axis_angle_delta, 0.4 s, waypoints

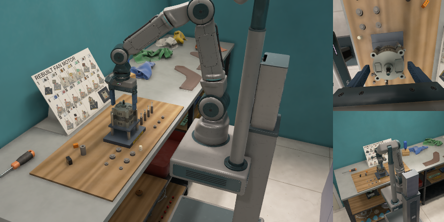R 427 95 167, -1 0 -100, 100 -3 -1, 92. Base. Camera -165 1176 827, 30 -82 -49, -93 -36 2

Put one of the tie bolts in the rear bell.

position: -0.4 -2.0 2.5; rotation: 0.00 -0.02 -1.00 15.1; gripper: 6.9
base: 0.0 0.0 0.0
